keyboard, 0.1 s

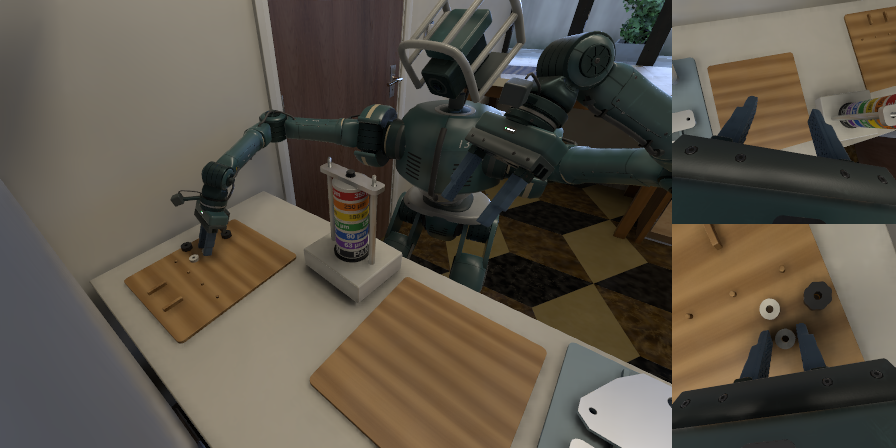R -384 549 667, -33 91 -26, -62 0 79, 31. L 179 252 384, -53 81 -23, -40 0 92, 63. Base. Camera 573, -3 59 81, 100 4 0

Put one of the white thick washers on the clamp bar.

R> x15
